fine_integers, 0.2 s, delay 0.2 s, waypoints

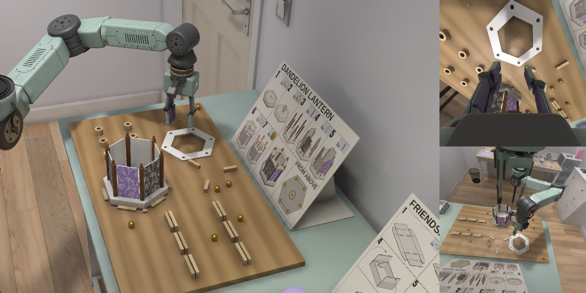R 700 -129 143, -1 1 -100, 55 -83 -2, 46. Base. Camera -122 -1272 1054, 53 62 -58, 78 -62 5
69999,-12885,14264,-29921,-9052,24,4600,0,0,0

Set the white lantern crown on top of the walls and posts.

77471,-15247,9219,-29526,-10296,-172,4600,26,-11,-2
